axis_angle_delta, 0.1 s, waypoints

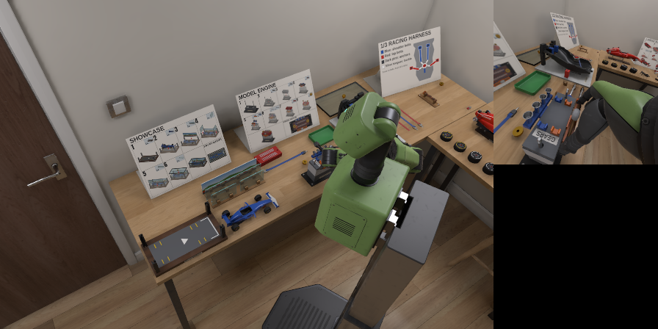R 260 -484 117, 31 -14 -94, -45 -90 -1, 58, tips 16 -2 125, 15 97 126, 6 45 62, -10 43 56. Base. Camera -20 653 1447, 34 -54 -77, -85 -53 0

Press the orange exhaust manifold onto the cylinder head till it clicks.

position: 0.0 0.0 7.0; rotation: -0.67 -0.74 -0.06 8.8; gripper: 6.0; thumb: 0.0 -0.4 -0.1; index: 0.0 0.1 -0.1; middle: 0.0 -0.1 0.5; ring: 0.0 -0.1 0.4
base: 0.0 0.0 0.0
